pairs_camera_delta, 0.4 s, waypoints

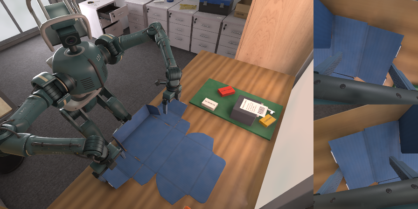R -187 272 759, 12 62 78, 61 -67 43, 110. L 83 7 981, 2 73 68, 62 -54 57, 110. Base. Camera 1587, -6 -67 -74

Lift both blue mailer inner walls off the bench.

R: position x=+14 y=-51 z=-24 rotation rx=+1.7 ry=+0.5 rz=-0.9 grip=-16 | L: position x=-20 y=-18 z=-51 rotation rx=-1.3 ry=-1.1 rz=+1.0 grip=-17 | base forward=+0 left=+0 turn_left=+0.0
